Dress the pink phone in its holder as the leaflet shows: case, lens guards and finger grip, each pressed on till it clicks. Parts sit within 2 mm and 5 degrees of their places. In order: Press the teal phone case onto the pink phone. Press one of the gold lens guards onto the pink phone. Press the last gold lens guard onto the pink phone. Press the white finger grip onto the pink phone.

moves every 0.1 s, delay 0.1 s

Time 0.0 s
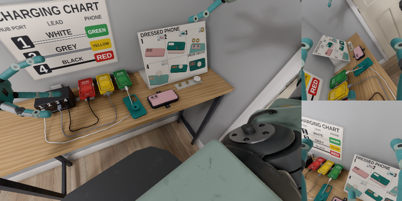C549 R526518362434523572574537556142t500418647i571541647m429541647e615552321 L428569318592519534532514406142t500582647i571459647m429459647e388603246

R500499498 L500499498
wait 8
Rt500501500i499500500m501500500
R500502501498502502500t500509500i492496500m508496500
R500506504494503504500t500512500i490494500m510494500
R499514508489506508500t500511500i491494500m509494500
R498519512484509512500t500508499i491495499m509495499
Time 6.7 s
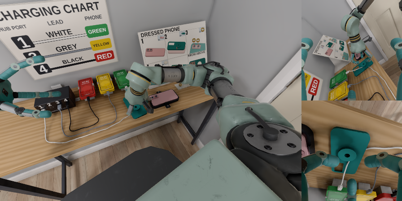C549 R481626351481594527403486480048t500468633i527516633m473516633e560583349 L428569318592519534532514406142t500582647i571459647m429459647e389603246

R500505504491501494500
R500508506488501491500
R500510507486501490500
R500511507486500490500
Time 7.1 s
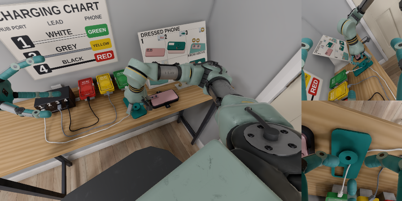C549 R482629353489598516402492483048t500468633i527516633m473516633e556583350 L428569318592519534532514406142t500582647i571459647m429459647e389603246

R500512506488500492500
R500513504491500494500
R500513501495500496500
R501511500
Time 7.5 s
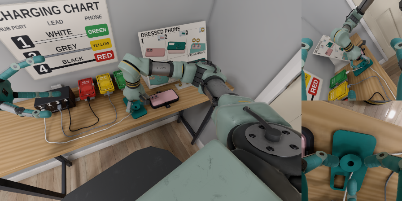C549 R482634355499600501401499483048t500468633i527516633m473516633e552583350 L428569318592519534532514406142t500582647i571459647m429459647e389603246

Re498500500
R500502499
R500499499
hold
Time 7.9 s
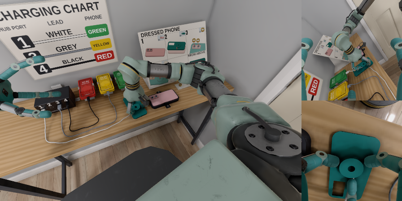C549 R482637355500600500401500483048t500468633i527516633m473516633e552583350 L428569318592519534532514406142t500582647i571459647m429459647e389603246

hold
Rt500504500i497498500m503498500
R500499499i496497500m504497500
hold
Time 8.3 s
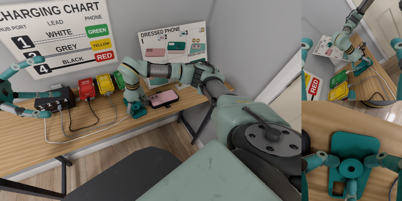C549 R482637355500600500401500483043t500471633i525515632m475515633e552583350 L428569318592519534532514406142t500582647i571459647m429459647e389603246

Rt500506500i496497500m504497500
Rt500506500i496498500m504498500
Rt500501500i496498500m501500500
Rt500501498i497498498m503498498
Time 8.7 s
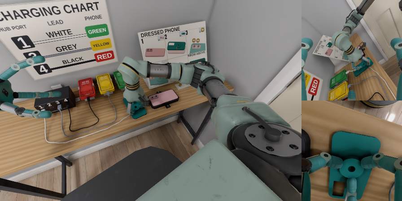C549 R482637355500600500401500483037t500474634i522513633m477514633e552583351 L428569318592519534532514406142t500582647i571459647m429459647e389603246

Rt500505496i492495495m509495495
R500498500t500507496m509494495
R501497499t500503499i496498498m505497498
R503495493m504498498
R506493486
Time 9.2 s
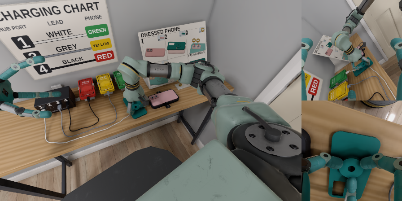C549 R482636354500600500401500483035t500474633i522512632m477512632e552583350 L428569318592519534532514406142t500582647i571459647m429459647e389603246

R511494476m505498498
R514495470
R514491473501500501500t500504498i494497497m506497497
R511482483502498502500t500505497m507496496
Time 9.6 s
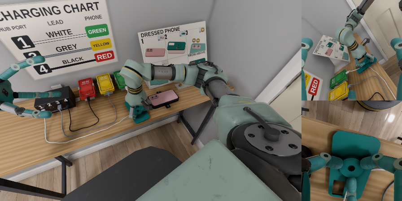C549 R486634345500600501401500483035t500474633i522512632m478512632e556584350 L428569318592519534532514406142t500582647i571459647m429459647e389603246

R515469496507491504500i493496496m508496496
R521461505513483505500t500506497i492496496m509495495
R528463510517475505500i491495495
R532471513518469502500t500507496m510495494
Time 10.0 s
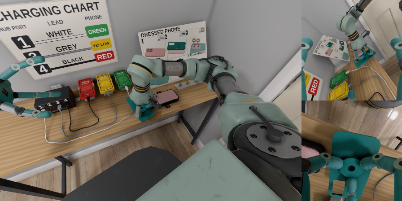C549 R493623346492599514406498465035t500475632i522512632m477513632e566575350 L428569318592519534532514406142t500582647i571459647m429459647e389603246

R534480515516466498500i490494494
R535485516513465494500t500508496i489494494m512494493
R535489516510465490500i489494493
R535492517507465487500t500509496i488493493m513493492
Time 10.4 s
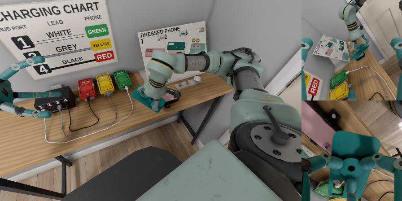C549 R505617353488596527431512429035t500475632i522512632m477513632e581567346 L428569318592519534532514406142t500582647i571459647m429459647e388603246

R535494517504464486500t500509495i487493492m514493491
R535497518500464486500
R535501518494465486500
R534504518490467487500
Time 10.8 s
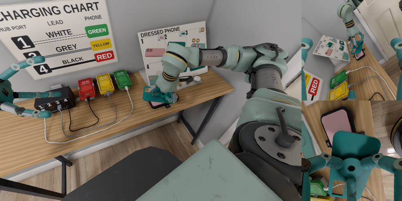C549 R517616359492596525466522408035t500475633i522512632m477513632e590562342 L428569318592519534532514406142t500582647i571459647m429459647e388603246

R531509516486471490500
R526512514485476493500
R518513509487484495500
R511511505491492497500
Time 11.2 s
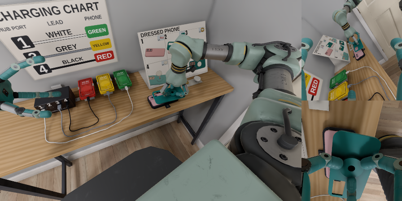C549 R529620365499600504504505400035t500475633i522512632m477513632e596560339 L428569318592519534532514406142t500582647i571459647m429459647e388603246

R505507501
R502502499499499500500
R500499499
hold
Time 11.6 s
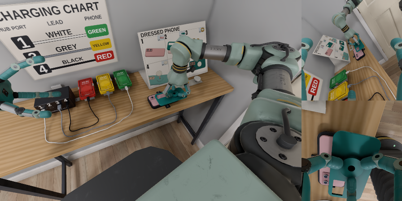C549 R530623365500600500507500400035t500475633i522512632m477513632e596560339 L428569318592519534532514406142t500582647i571459647m429459647e388603246

R500498499500500500500
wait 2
R493501504t500511494i485491491m516492490
R487505509501500500500t500514492i481489487m520489486
R479510515501499500500t500515491i480489486m521489485
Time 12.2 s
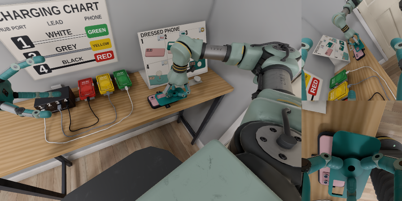C549 R529623366500600500507500400035t500475633i522512632m477513632e593561340 L428569318592519534532514406142t500582647i571459647m429459647e388603246

R477514517502499500500
R482516513
R491516506
R498512501
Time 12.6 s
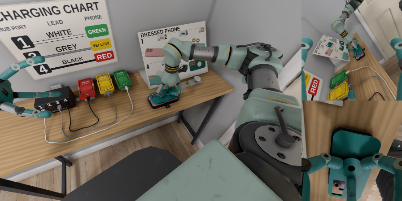C549 R522629372500600502508502400035t500475633i522513632m477512632e587564344 L428569318592519534532513406142t500582647i571459647m429459647e389603246

R500509498
R500508498
R499509498
R499509499 L499499499
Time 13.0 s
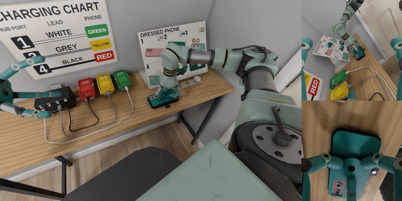C549 R522633372500600502508502400035t500475632i522513632m477513632e587566344 L428569318592519534532514406142t500582647i571459647m429459647e388603246

R500512499
R500512499
hold
R500505499499499500500
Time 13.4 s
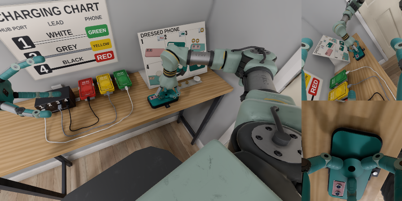C549 R521633374499600503508503400035t500475632i522513631m478513631e586566345 L427569318592519534532514406142t500582647i571459647m429459647e388603247

R500499498
R500496498
R500494498500500500500
hold
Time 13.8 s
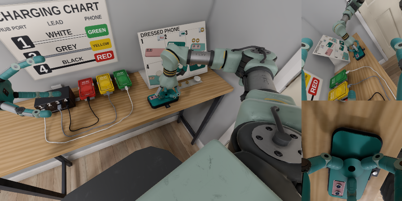C549 R521633373499600502509502400035t500475632i522513632m477513632e586566344 L427569318592519534532513406142t500582647i571459647m429459647e388603246

hold
hold
hold
hold
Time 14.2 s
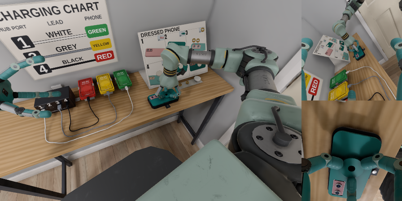C549 R522632372499600502509502400035t500475632i522513632m477513632e587566344 L428569318592519534532514406142t500582647i571459647m429459647e388603246

R500499499t500512493i485491490m517491489
R500500499t500504498i494497497m506497497
R500495499499500500500t500499500i501500500m499500500
R500488499499501499500t500498500i502501500m498501500
R503479502503503500500t500496500i503502500m497502500
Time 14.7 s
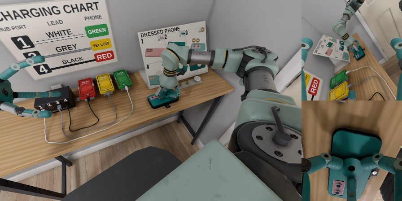C549 R522632372499600502509502400035t500475633i522513632m477513632e587566344 L428569318592519534532514406142t500582647i571459647m429459647e388603246

R506475504508506501500t500494500i505503500m496503500
R510477508511510503500
R512482509512513503500
R514488511512516504500i501501501
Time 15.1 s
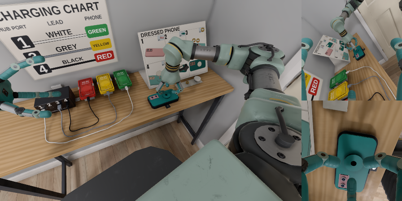C549 R524624375498599511499511401045t500469632i526515632m474515632e592562341 L428569318592519534532514406142t500582647i571459647m429459647e388603246

R514491513511517504500i501500501
R515494514509518504500
R515496515506519504500
R516497516504520504500
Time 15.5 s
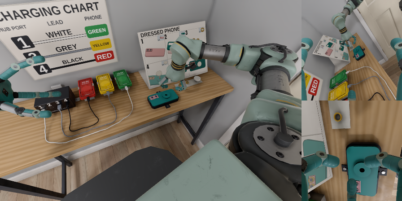C549 R529621381497597525477523405047t500469632i527516633m473516632e596562338 L428569318592519534532514406142t500582647i571459647m429459647e388603246

R516499516501520504500
R516501516499520504500
R516503516497519504500
R516505517494518503500e495498504
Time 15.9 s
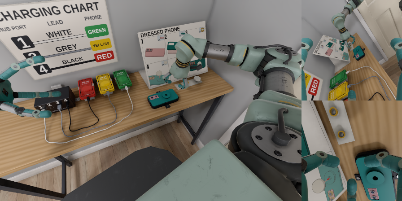C549 R535622387498597526452522415047t500469632i527516633m473516632e598562337 L428569318592519534532514406142t500582647i571459647m429459647e388603246

R515507516491517502500e490501507
R514510516488516502500e484503511
R512514514486514501500
R511520511487511501500
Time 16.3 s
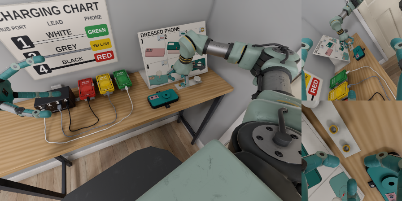C549 R541625394500599514434510425047t500469632i527516633m473516632e594563340 L428569318592519534532514406142t500582647i571459647m429459647e388603246

R508524508489508500500
R505522504493504500500
R502516501
R501508499
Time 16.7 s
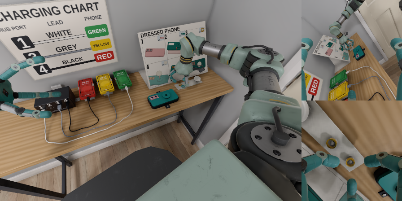C549 R544633396500600501428501431047t500469632i527516633m473516632e589566342 L428569318592519534532514406142t500582647i571459647m429459647e388603246

hold
R500498499
hold
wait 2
R499499499t500503500i496498500m503498500
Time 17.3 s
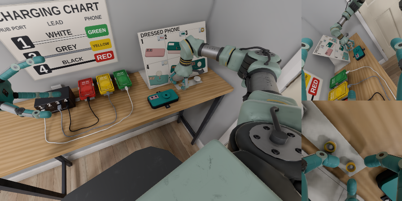C549 R544636396500600500428500431047t500469632i527516633m473516632e589567342 L428569318592519534532514406142t500582647i571459647m429459647e388603246

Rt500504500i495498500m504498500
R499499499i495498500m504498500
Rt500506500i495497500m504498500
Rt500505500i496497500m504498500
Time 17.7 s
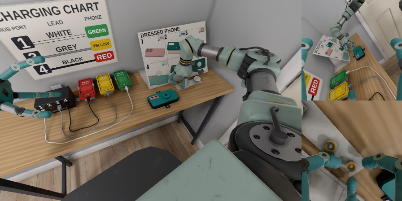C549 R544636397500600500428500431039t500472632i523514633m477514632e589567342 L428569318592519534532514406142t500582647i571459647m429459647e388603246

Rt500504500i496497500m504497500
Rt500503500i495497500m504497500
Rt500503500i495497500m504497500
Rt500503500i495497500m504498500
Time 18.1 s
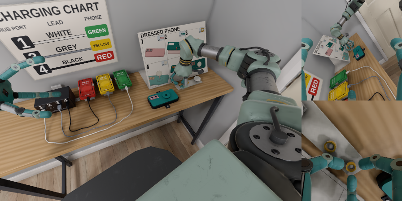C549 R544636397500600500428500431026t500478632i517510633m482510632e589567342 L428569318592519534532514406142t500582647i571459647m429459647e388603246

Rt500503500i495497500m504498500
Rt500504500i495497500m504498500
Rt500504500i495497500m504498500
Rt500504500i495497500m504498500
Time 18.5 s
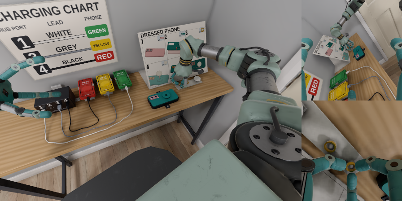C549 R544636397500600500428500431016t500482633i512507633m486508632e589567342 L428569318592519534532514406142t500582647i571459647m429459647e388603246

Rt500504500i495497500m504498500
Rt500504500i495497499m504498500
Rt500501498i497498497m502498498
R500498499t500503497i495497495m505497496
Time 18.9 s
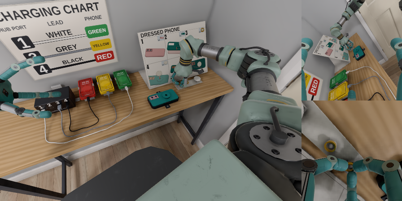C549 R544636397500600501428500431012t500484634i509505634m488507634e589567342 L428569318592519534532514406142t500582647i571459647m429459647e388603246

R500496499
R499490498m505497496
R498483497502500500500t500504497i494497495m506497495
R493476492508500500500
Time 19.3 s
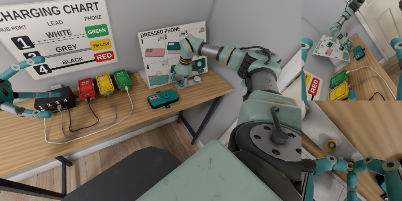C549 R544633396500600501428501431012t500484633i510505633m488507633e589566342 L428569318592519534532514406142t500582647i571459647m429459647e388603246

R487472487515500500500t500505497i492497495m507496495
R480474482519500501500
R474478478520500502500t500506496i491496493m508495494
R465484472518500504500
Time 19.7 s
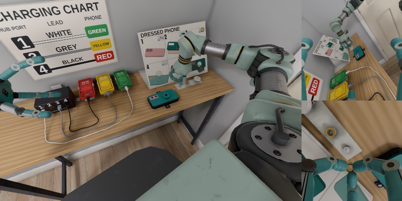C549 R537624392499598522428515433012t500484632i510505633m488507632e596563338 L428569318592519534532514406142t500582647i571459647m429459647e388603246

R457487467513500504500t500505498i493497496m506496496
R452492464503499504500
R451496465494499503500
R457501470486499500500t500504497i493497495
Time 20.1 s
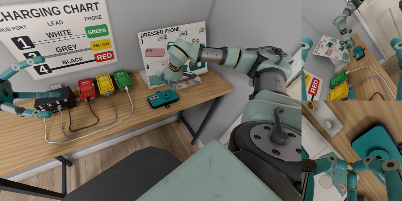C549 R523621382495595531427518434011t500484633i510505633m488507632e594564340 L428569318592519534532514406142t500582647i571459647m429459647e388603246

R464504475482500498500
R474507481481500496500
R481509486483500496500e469501514
R488509491487500497500
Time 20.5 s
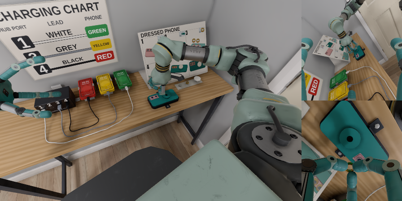C549 R511624373498599510428505431012t500484633i509505633m488507633e581567346 L428569318592519534532514406142t500582647i571459647m429459647e389603246

R492508494492500498500
R496504496496500499500
hold
hold
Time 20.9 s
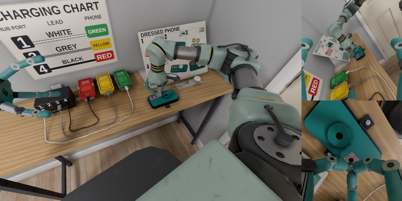C549 R508626370500600500428500431012t500484633i509505633m488507633e575567349 L428569318592519534532514406142t500582647i571459647m429459647e388603246

hold
R500504498t500507496i490496493m509493493
R499509498t500509494i487494490m511492491
R499512498
R499510498m512492490
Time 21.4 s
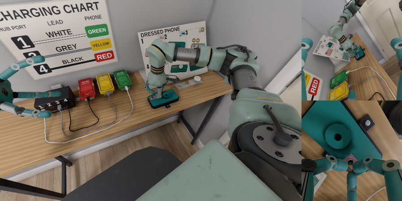C549 R508629370500600500428500431011t500484633i509505633m488507632e575568349 L428569318592519534532514406142t500582647i571459647m429459647e388603246

R500508498
R500507498
R500507499
R500507499
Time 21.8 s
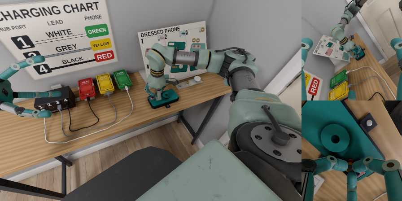C549 R508632370500600500428500431011t500484633i509505633m488507632e575570349 L428569318592519534532514406142t500582647i571459647m429459647e388603246

R500508499t500510494i486494490m512491490
R500510499t500511493i485493488m514490488
R500510499t500512492i483492486m515489487
Rt500513491i482491485m517490486
